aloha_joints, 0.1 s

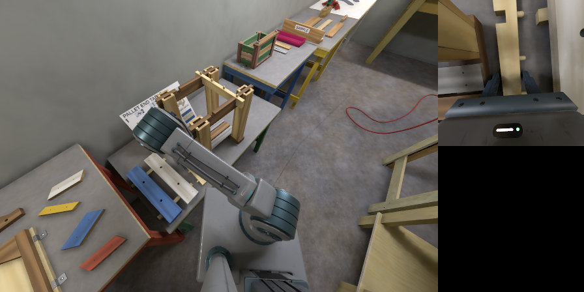R joints -66 61 -22 98 33 42 -23, 357 356 17, -17 -17 -97, -73 69 1, 51. Torso joints 482. Base. Camera -8 154 819, 53 3 -85, 5 -100 0
[-1.159, 1.067, -0.391, 1.716, 0.575, 0.735, -0.393, 0.46, 0.482, 0.000, 0.000, 0.000]

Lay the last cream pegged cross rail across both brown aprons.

[-1.159, 1.068, -0.391, 1.715, 0.575, 0.736, -0.392, 0.04, 0.482, 0.000, 0.000, 0.000]
